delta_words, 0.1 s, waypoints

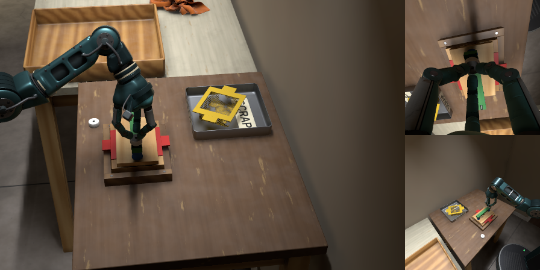R -142 922 1112, -1 100 1, -84 -1 54, 12, tips 0 -14 152, 13 7 153, -12 7 153. Base. Camera 1061, 1 64 77, 100 -2 0

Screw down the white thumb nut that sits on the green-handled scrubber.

R down 4 ccw 37 tipright 1 open 1t500500501i500500500m500500499 B500500500
